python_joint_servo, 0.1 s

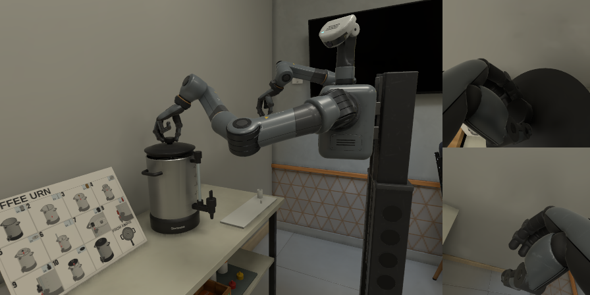R joints 113 128 -90 135 -97 83 -121, 400 -338 397, 1 -1 -100, 87 -50 1, 30, tips 16 23 124, 26 70 125, 6 70 125, -13 40 66. L joints 61 47 -41 98 42 -97 65, 674 180 354, 1 0 -100, -95 -31 0, 33, tips 17 -21 123, 26 -71 125, 6 -71 124, -13 -42 57. Torso joints 671. Base. Camera 116 1163 539, 33 -92 -20, -94 -33 -3
right.servo_j([1.969, 2.227, -1.576, 2.349, -1.691, 1.446, -2.117])
right.gripper.move(0.030)
right.move_thumb(0.016, 0.023, 0.124)
right.move_index(0.026, 0.070, 0.125)
right.move_middle(0.006, 0.070, 0.125)
right.move_ring(-0.013, 0.040, 0.066)
left.servo_j([1.065, 0.820, -0.708, 1.716, 0.727, -1.685, 1.131])
left.gripper.move(0.033)
left.move_thumb(0.017, -0.021, 0.123)
left.move_index(0.026, -0.071, 0.125)
left.move_middle(0.006, -0.071, 0.124)
left.move_ring(-0.013, -0.042, 0.057)
torso.move(0.671)
base.move(0.000, 0.000, 0.000)

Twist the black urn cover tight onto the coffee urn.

right.gripper.move(0.031)
right.move_thumb(0.017, 0.023, 0.123)
right.move_middle(0.006, 0.069, 0.125)
left.servo_j([1.042, 0.821, -0.713, 1.731, 0.714, -1.676, 1.142])
left.gripper.move(0.018)
left.move_thumb(0.020, -0.049, 0.115)
left.move_index(0.025, -0.056, 0.121)
left.move_middle(0.006, -0.056, 0.119)
left.move_ring(-0.013, -0.041, 0.058)
